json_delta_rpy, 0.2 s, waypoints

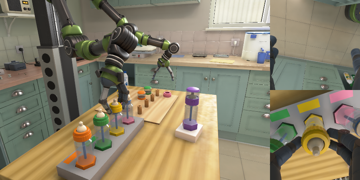R 522 -550 996, 1 2 -100, 36 93 3, 39, tips 0 -28 145, 12 28 146, -12 27 146. L 601 220 896, 0 0 -100, -100 0 0, 126, tips 0 75 145, 12 -74 147, -12 -74 147. Base. Camera 748 -1087 1262, -26 91 -33, 96 26 -2

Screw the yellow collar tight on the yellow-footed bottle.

{"right": {"position": {"x": -0.8, "y": -0.4, "z": -0.1}, "rotation": {"roll": -0.5, "pitch": 0.5, "yaw": -29.5}, "grip": 0.19, "thumb": {"thumb_x": 0.0, "thumb_y": 6.0, "thumb_z": -1.0}, "index": {"index_x": 0.0, "index_y": -5.0, "index_z": -1.0}, "middle": {"middle_x": 0.0, "middle_y": -5.0, "middle_z": -1.0}}, "left": {"position": {"x": -0.2, "y": 0.0, "z": 0.1}, "rotation": {"roll": 0.0, "pitch": 0.1, "yaw": 0.0}}, "base": {"forward": 0.1, "left": 0.0, "turn_left": 0.0}}
